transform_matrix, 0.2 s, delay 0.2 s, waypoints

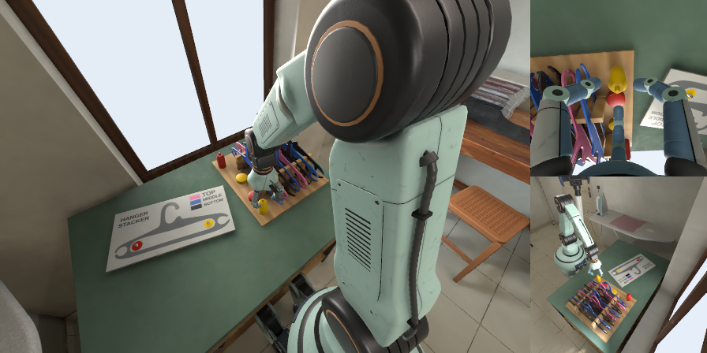R 354 -66 111, 1 0 -100, 57 82 1, 52, tips 0 -37 147, 28 16 147, -28 16 147. Base. Camera 40 163 668, 52 -40 -75, -61 -80 0
matrix: -0.823 0.568 0.006 0.354 0.568 0.823 0.003 -0.066 -0.003 0.006 -1.000 0.111; gripper: 0.052; thumb: 0.000 -0.037 0.147; index: 0.028 0.016 0.147; middle: -0.028 0.016 0.147
base: 0.000 0.000 0.000

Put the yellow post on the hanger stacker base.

matrix: -0.819 0.574 0.005 0.354 0.574 0.819 0.001 -0.066 -0.003 0.003 -1.000 0.112; gripper: 0.032; thumb: 0.000 -0.028 0.144; index: 0.014 0.008 0.142; middle: -0.014 0.008 0.142
